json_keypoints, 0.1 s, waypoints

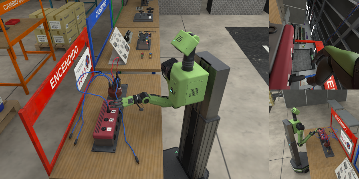R 472 -192 201, 83 -48 -29, 55 66 50, 49, tips 15 15 124, 21 79 125, 4 79 125, -13 79 122. Base. Camera 655 922 1149, -23 -77 -59, -95 31 -3
{"arm": {"points": [372.2, -134.9, 235.6, 452.8, -214.9, 183.5, 491.2, -169.0, 218.3], "thumb": [15.1, 14.6, 124.3], "index": [21.2, 78.8, 125.0], "middle": [3.7, 78.9, 124.9], "ring": [-12.5, 79.3, 121.6]}, "base": [0.0, 0.0, 0.000]}

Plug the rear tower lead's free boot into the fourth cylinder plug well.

{"arm": {"points": [372.0, -134.5, 235.3, 452.4, -215.4, 184.4, 490.9, -169.0, 218.8], "thumb": [15.2, 14.3, 124.1], "index": [21.3, 78.6, 125.0], "middle": [3.9, 78.0, 125.3], "ring": [-12.5, 80.1, 121.5]}, "base": [0.0, 0.0, 0.181]}
